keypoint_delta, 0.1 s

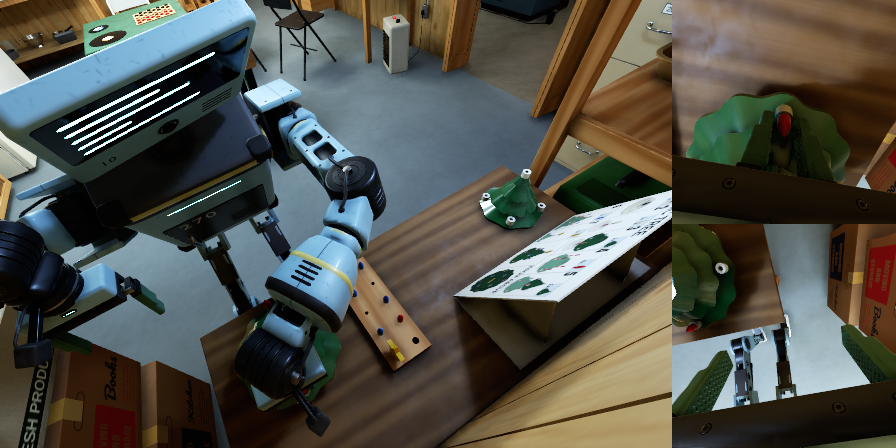R -414 451 177, 0 100 0, -86 0 -51, 110. L -147 629 110, -2 100 2, -89 0 -47, 22. Base. Camera 727, -10 78 61, 99 13 0

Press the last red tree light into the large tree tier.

R499500500501500499499500501 L500499500496500498504500502 B500500500
